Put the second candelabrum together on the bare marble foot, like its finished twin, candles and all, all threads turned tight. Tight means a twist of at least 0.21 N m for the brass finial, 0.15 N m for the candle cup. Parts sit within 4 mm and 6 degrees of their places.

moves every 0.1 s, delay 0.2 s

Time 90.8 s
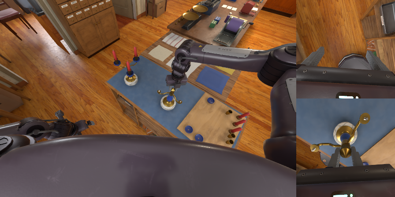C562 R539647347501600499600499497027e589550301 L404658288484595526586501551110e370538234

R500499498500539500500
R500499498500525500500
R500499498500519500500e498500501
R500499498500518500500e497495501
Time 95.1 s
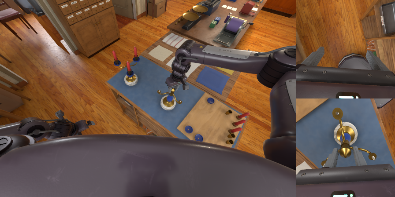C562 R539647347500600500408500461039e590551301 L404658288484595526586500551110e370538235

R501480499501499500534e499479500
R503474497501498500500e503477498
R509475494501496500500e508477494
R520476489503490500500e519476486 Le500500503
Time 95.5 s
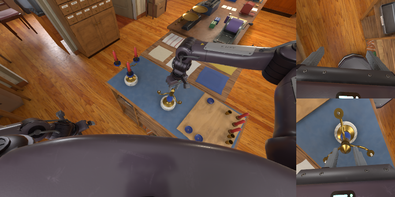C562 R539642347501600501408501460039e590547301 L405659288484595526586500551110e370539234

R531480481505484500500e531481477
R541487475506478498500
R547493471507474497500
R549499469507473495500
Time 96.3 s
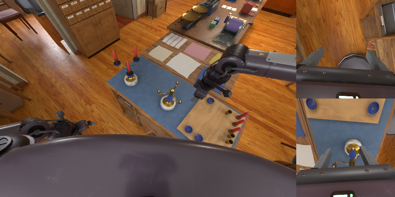C562 R570633328503598517448516416073e618537274 L404658288484595526586500551110e369538235

R530521472500471493500e517523457
R524524472499471493500e511520462
R518526474500470493500e507515467
R512526475500470493500e505513471
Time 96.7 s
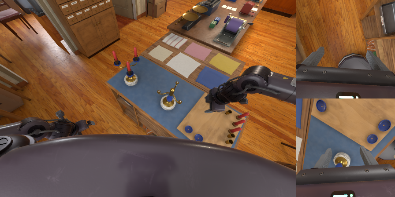C562 R585641316505598521491521403073e628545254 L404658288484595526586500551110e369538235

R507525475501471493500
R502524476502471492500
R497522478502471492500
R490521479502471491500
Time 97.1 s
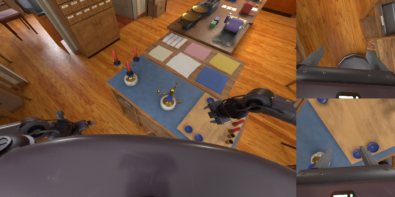C561 R589653305506597524536521409073e630550240 L404658288484595526586501551110e369538235

R484522480502471491500
R479523481502472490500e499508508
R475523483502472490500e499512514
R473524484501473490500e498517519
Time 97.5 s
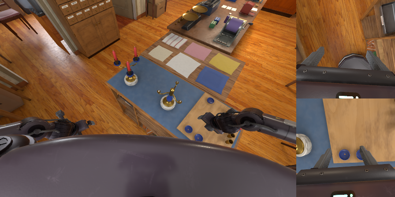C561 R585663297507595529574515434073e631552237 L404658288484595526586501551110e369538236

R474525487502475491500
R479527492501480493500e493523522
R485526498501486494500e492523521
R492522502501492497500
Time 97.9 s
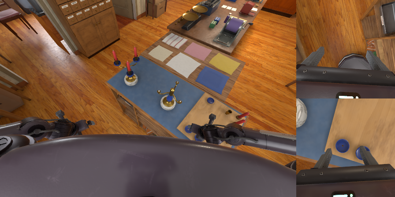C561 R573674290508594534594503467073e629560245 L404658288484595526586501551110e369538236

R498515504
R501507502
R501502500
hold
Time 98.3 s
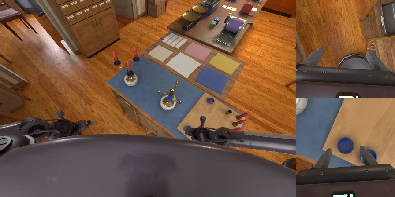C562 R570683292509593536597500477073e626567252 L404658288484595526586500551110e369538235

hold
R501506502
R501512505501501500500
R501514505
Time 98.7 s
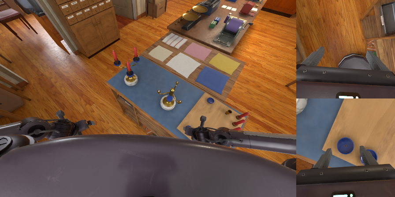C561 R571683292509593536597500477073e626568253 L404658288484595526586500551110e369538236

R501513504
R501511504
R501510503500500500478
R500506502
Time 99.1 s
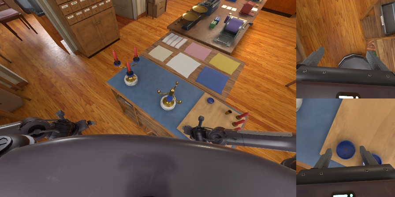C562 R571690294509593536597500476073e624571256 L404658288484595526586500551110e369538235

R501503500
hold
R500500499
hold
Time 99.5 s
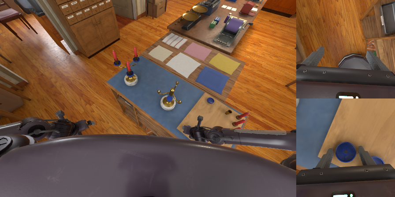C562 R571692295509593536597500476059e623573258 L404658288484595526586500551110e369538235

hold
R500499500500500500496
hold
hold
hold
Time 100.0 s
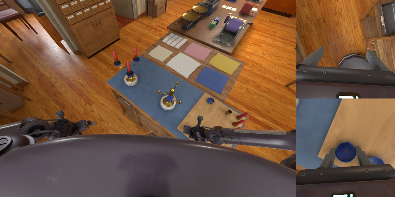C561 R571692296509593536597500476053e623573258 L404658288484595526586500551110e369538235

hold
hold
R500500499
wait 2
R499488499500499500500
R497475501500497500500
R489463508500493500500
R478456514499488500500
